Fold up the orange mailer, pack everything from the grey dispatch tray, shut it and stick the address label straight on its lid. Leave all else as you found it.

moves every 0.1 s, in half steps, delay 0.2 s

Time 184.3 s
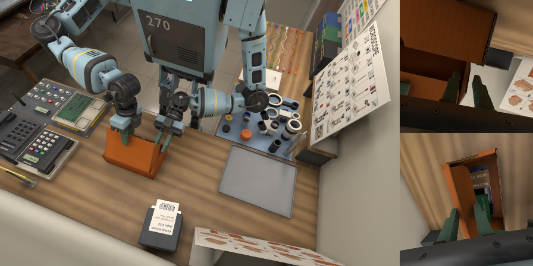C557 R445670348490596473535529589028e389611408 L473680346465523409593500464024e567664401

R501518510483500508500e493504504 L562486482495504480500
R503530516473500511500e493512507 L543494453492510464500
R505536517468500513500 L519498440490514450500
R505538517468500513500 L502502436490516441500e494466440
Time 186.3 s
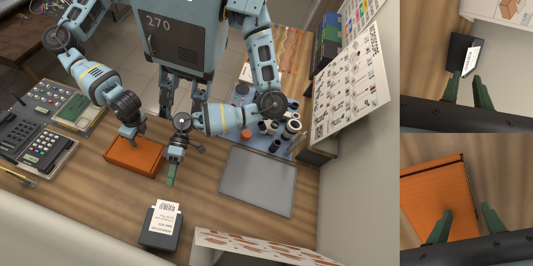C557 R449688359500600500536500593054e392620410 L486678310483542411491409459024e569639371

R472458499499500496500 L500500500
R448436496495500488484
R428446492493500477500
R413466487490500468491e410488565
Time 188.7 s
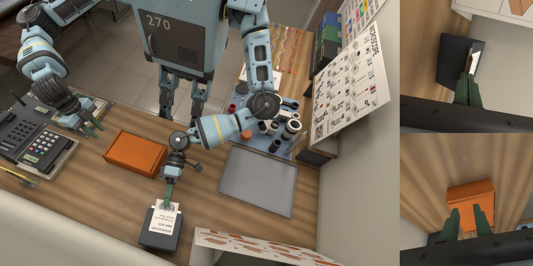C557 R416673355538591485536500593026e364617433 L484684294483540410492408461000e562639368

L501510504
L501500507
L504480513
L502458523
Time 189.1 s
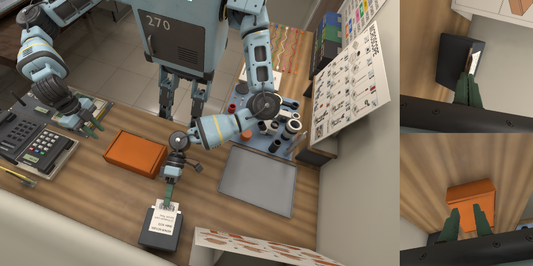C557 R416673355538591485536500593026e364617433 L484684294483540410492408461000e562639368

L494436541501502501500
L480436561
L456458580501506499500e489500497
L434486594501508499500e465516500
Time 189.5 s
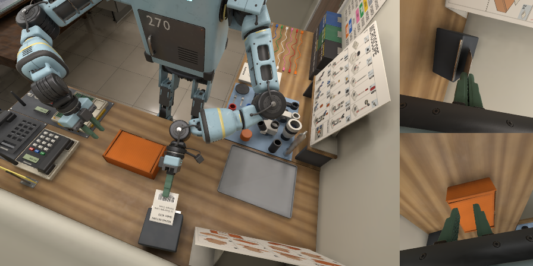C557 R417672355538591485536500593026e364617433 L484674301482542411492409459000e566636368

L424498601500508500500e449528506
L424498601499508501500e443530511
L426498600500510500500e437528514
L426500600500510500500e431530516
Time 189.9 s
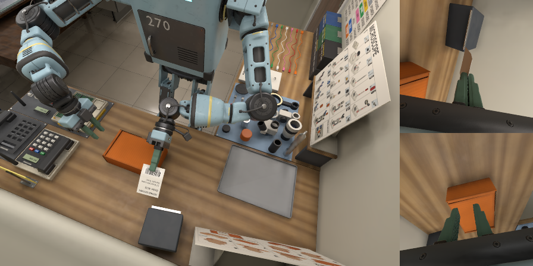C557 R416673355538591485536500593026e364617433 L469670322477542412489409459000e560639368

L424500601500510500500e427530520
L429500597500508500500e425526525
L444498575500506500500
L462500548500504500500
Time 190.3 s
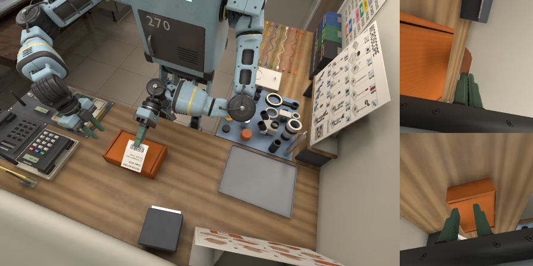C557 R417673355538591485536500593026e364617433 L453670344470542414486409460000e545645371

L483502523
hold
L500500500
hold
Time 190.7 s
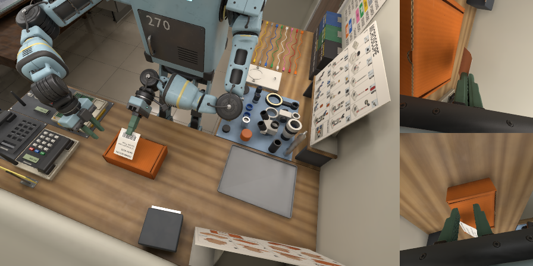C557 R416673355538591485536500593026e364617433 L446670353469542415485409461000e536648375

hold
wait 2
L501500499
R500500500
hold
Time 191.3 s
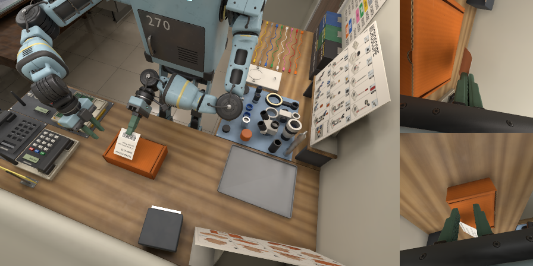C557 R416673355538591485536500593026e364617433 L446669353469542415485409461000e536648375

hold
L497510503
R507502496500500500503 L497520506
R541512479501500501500 L498526507
R579524459501498504503 L500528506
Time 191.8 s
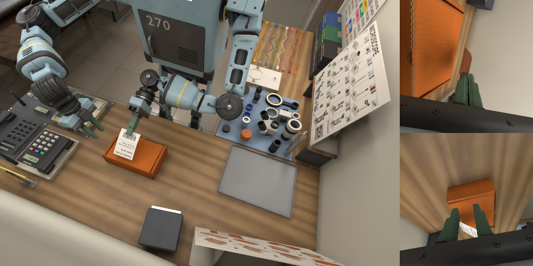C557 R416672355538591485536500593026e364617433 L446670353469542415485409461000e536649375

R595534450501498504500 L503532506
R591538455501500504500e574512439 L505530509
R575538467e563510454 L504528510
R556534476499500501500 L502526511
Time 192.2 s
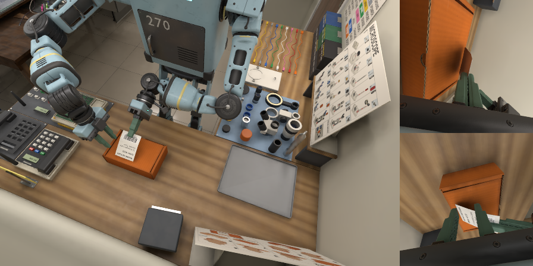C557 R431677347536592487535500594030e375620422 L446676354469542415485409461000e536651378

R530532489 L502530511
R510526496 L502528509
R499522499 L503516506
R499520501 L501504501500500500514
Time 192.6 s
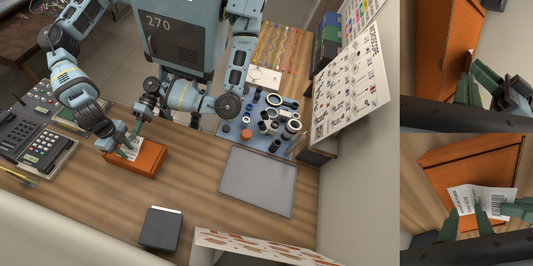C557 R443685342535593487535500594030e386623415 L447683356468542415485409461000e537653380

R497518500 L500498500
hold
hold
L500500500
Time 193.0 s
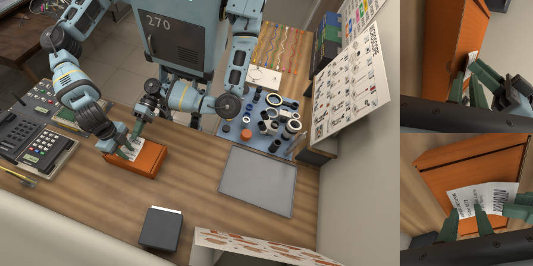C557 R443687342536592487535500594029e387624415 L447685357468542415485409461014e537654381

L504496510
R499512501 L510490523e503502497
R499500501 L516482539e503502500
R500488506 L520470549501500499522
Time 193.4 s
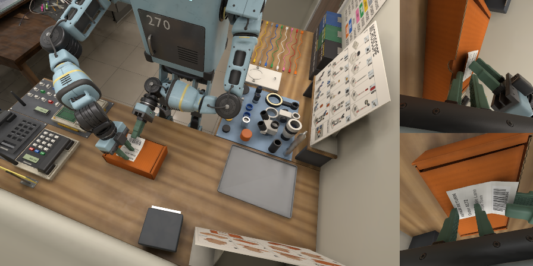C557 R443687342535592486535501594029e386624415 L447685359468542415485409461014e537654381

R505486517 L523452546510500496500
R510492529 L524444535520500493540
R507506523 L527450518523500493529
R504516510 L529462506520500493527
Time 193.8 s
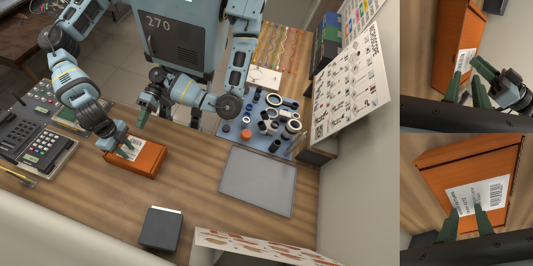C557 R444685343535593487535500594030e385623416 L452678368469545417484411458028e538655382

R501522501 L525474501516500494500
R501520499 L518480500512500495500
R500518500 L510490499
R500516500 L503498497
